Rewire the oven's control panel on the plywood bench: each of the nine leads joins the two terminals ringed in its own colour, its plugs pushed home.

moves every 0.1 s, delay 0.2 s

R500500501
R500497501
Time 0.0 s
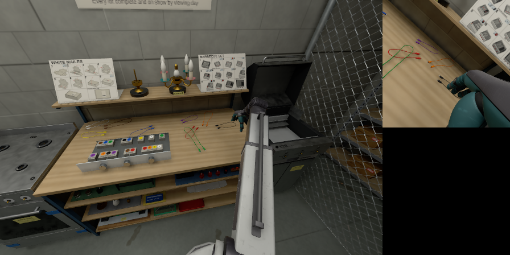C538 R576636428499600500477500597093t515490622i521603619m504605623r487605619l472601598e579592379

R499491501e500491500
R499484500e500484500
R500481500e500481500
R500485501e500485501
R500492501
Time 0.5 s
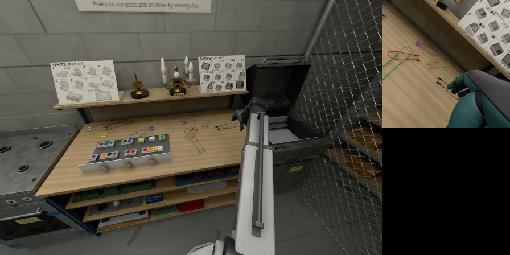C538 R576631430499600500478500598093t515490622i521603619m504605623r487605619l472601598e578587381

hold
hold
hold
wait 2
Ri498500500m500490501r500496501
Ri497500500m500468497r500473503l501488505
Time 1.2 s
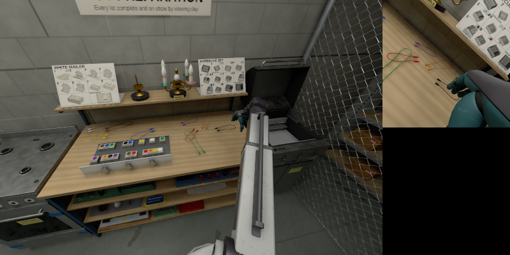C538 R578636430499600500477500597093t515490622i521603619m504605623r487605619l472601598e580592381

Ri495500500m501443480r501445491l504462505
Rm502447469r503437468l508440489
Rm501465472r504453457l509445470
Rr503478470l507467468
Rm501494492r501493484
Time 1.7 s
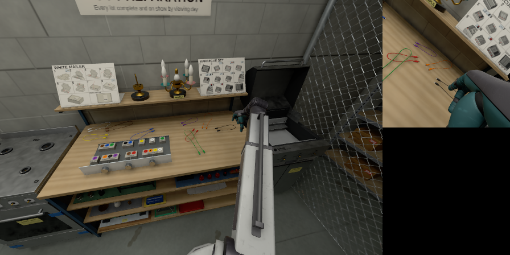C538 R578636430499600500477500597070t515490622i517603619m505547602r489544604l476554600e580592381

Rm501496493r500499495
R496503505501498499500t500503500i499498501r500499495l501499497
R489508516504493497500t500506500i499495502m500499497
R480513529507487495500t500509500i499492502
R471519541511482493500t500511500i500490503r500500499
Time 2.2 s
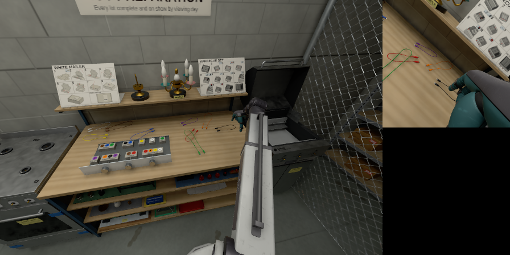C538 R576638433501600503472498596061t515493622i515601619m506536587r491531579l481532571e579593383

R464524547514479491500t500511500i500490502
R461526549515479490500t500512500i500492502
R460527547515480490500t500511500i500492501
R459529545516481489500t500508500i500492501
R457530543516483489500t500506500i500490501
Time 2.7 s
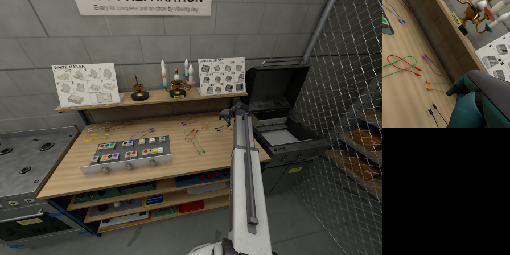C538 R560648455511596525442486580040t515507622i515589622m506536587r491531578l481532571e570604396

R456531542516484488500t500504500i500489500
R455532540516485487500t500504500i500489500
R454534537516487487500t500505500
R453536534516488487500t500506500i500495500
R453538532516489485500t500507500i500495500
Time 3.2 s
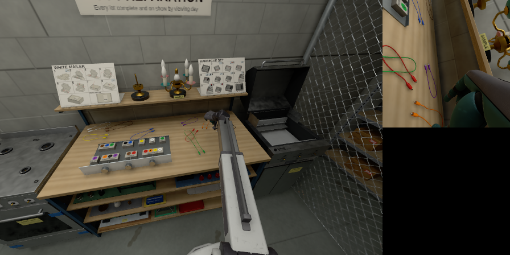C538 R537664478519581555418483555023t515516622i515574623m506536587r491531578l481532571e553623412

R455539528515490485500t500507500i500495500
R461539522513492487500t500504500
R471536515510495490500t500505500
R484530507505497494500t500503499i500496499l501500500
R494521502502499498500t501513496i502486497m500499497r500499497l501500498
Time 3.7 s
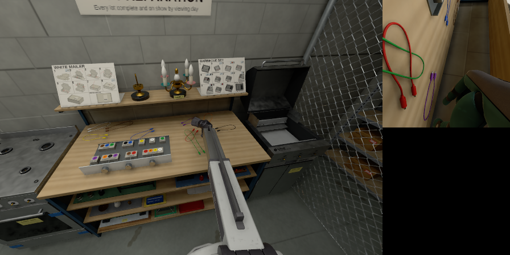C538 R515684494526559577407493536012t515525622i515567623m506536587r491531578l481532571e532647422

R499510500t500502500i500501500m500499500r500500499l501500500
Rt501509498i501494499m500499499r500500498l501500499
Rt502518493i503484495m500499497r500499496l501500497
Rt504529485i506469487m500498496l502499496
R499498503t499491503i498510502m500501502r500500501l500501502
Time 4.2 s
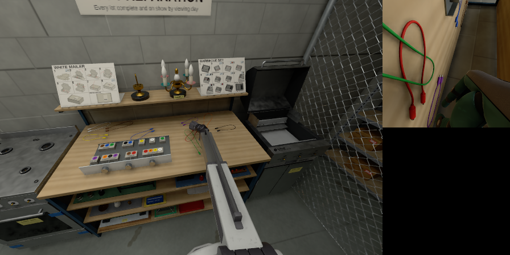C538 R512691495527555579406495535000t516534621i516560622m506535586r491531577l482532570e527656423

R494496508499500500500m500501503l500501502
R491498512t499486504i498515503
R491508513m500501501l500500502
R493514511499499500500t500498500i500502500
R497510505
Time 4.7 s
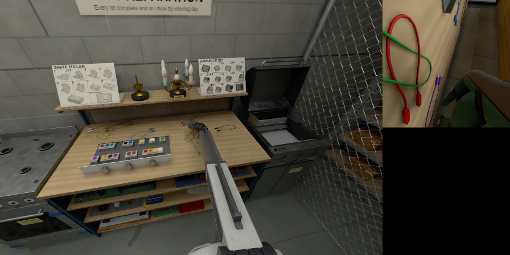C538 R510691498527556579406496535006t515530622i515565623m506536586r491531577l482532569e525655426

R500503501
hold
hold
hold
R500486500i500503500
R500474500i499500500
